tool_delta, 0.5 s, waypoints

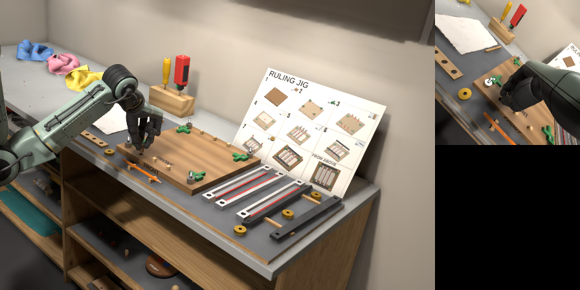R -158 577 1197, 2 100 5, 45 -5 89, 0, tips 20 46 148, 30 61 149, 8 67 150, -14 52 67. Base. Camera 1406, 5 42 91, 99 -12 0

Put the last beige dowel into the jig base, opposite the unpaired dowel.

R501499508500500500500t500508498i500498499m500494497r500500500 B500500500
